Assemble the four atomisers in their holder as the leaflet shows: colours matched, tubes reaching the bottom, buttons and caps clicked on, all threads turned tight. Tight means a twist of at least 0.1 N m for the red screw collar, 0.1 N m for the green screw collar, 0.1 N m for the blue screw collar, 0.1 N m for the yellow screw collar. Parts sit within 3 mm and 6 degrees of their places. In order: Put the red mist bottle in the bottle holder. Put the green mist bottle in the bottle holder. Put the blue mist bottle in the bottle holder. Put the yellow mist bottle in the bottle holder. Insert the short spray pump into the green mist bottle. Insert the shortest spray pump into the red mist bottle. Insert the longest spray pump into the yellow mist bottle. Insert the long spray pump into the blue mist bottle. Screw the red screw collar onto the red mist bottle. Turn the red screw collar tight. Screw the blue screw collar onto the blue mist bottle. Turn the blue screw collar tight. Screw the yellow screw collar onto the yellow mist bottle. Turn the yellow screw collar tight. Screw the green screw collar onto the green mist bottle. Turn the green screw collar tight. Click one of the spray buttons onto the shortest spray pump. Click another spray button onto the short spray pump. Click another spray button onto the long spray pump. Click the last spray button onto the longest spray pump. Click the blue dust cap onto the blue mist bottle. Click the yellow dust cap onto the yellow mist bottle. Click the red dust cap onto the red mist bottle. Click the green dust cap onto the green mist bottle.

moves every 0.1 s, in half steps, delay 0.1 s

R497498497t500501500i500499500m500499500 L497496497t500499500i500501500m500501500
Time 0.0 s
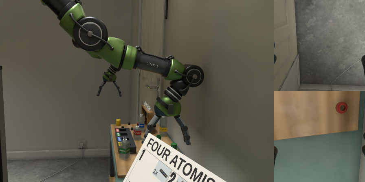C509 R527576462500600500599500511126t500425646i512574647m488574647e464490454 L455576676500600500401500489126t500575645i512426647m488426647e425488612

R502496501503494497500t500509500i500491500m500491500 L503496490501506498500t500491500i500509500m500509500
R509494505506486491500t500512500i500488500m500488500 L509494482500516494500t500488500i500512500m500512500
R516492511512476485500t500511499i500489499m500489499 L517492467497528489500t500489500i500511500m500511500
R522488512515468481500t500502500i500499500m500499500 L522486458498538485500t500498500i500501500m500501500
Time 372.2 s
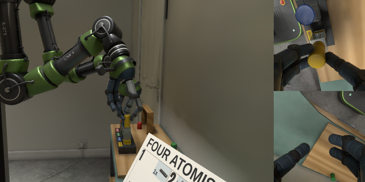C509 R490543440500600500431500572028t500477645i512522646m488522647e404533455 L493568501495600501598505480014t500515644i512484645m488483646e407529549

hold
hold
L498500499500500500500
hold
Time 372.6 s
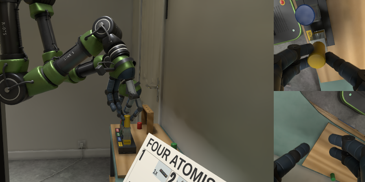C509 R490543440500600500431500572028t500477645i512522646m488522647e404533455 L493568501496600501598504480014t500515644i512484645m488483646e407529550

hold
hold
hold
L497498501
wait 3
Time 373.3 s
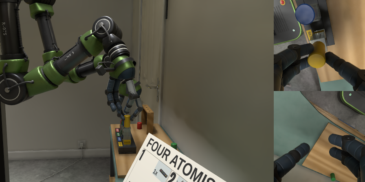C509 R490543440500600500431500572028t500477645i512522646m488522647e404533455 L493568501495600501598505480015t500515644i512484646m488483646e407529549

Lt500486495i500512496m500514495
Lt500495498i500505498m500505498
Lt500501500i500499500m500499500
Lt500502500i500498500m500498500
Lt500502500i500497500m500497500
Lt500503500i500496500m500496500
Lt500509500i500492500m500492500
Lm500494500
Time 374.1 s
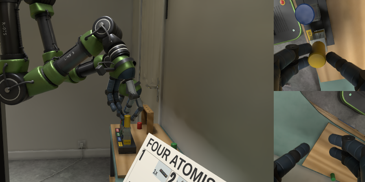C509 R490543440500600500431500572028t500477645i512522646m488522647e404533455 L493567501495600501598505480022t500519645i512480646m488479646e407529549

Lt500506501
Lt500503501
Li500499501
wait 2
L497484503
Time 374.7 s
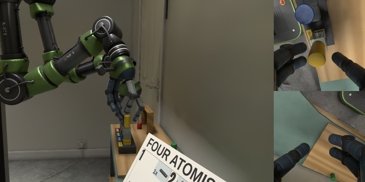C509 R490543440500600500431500572028t500477645i512522646m488522647e404533455 L493568501495600501598505480037t500528646i512473647m488473646e407529549

L499464504500498500500
L499442508500488500500
L503428516500478500500
L506434533498466499500
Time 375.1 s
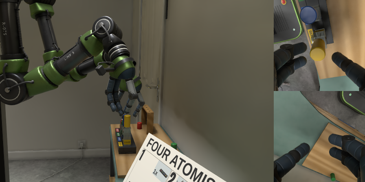C509 R490543440500600500431500572028t500477645i512522646m488522647e404533455 L493563501495600501598505482037t500528646i512473647m488473646e408528549

L508450551496458499500
L509478568496454499500
L509502576499452497500
L508522578499452497500
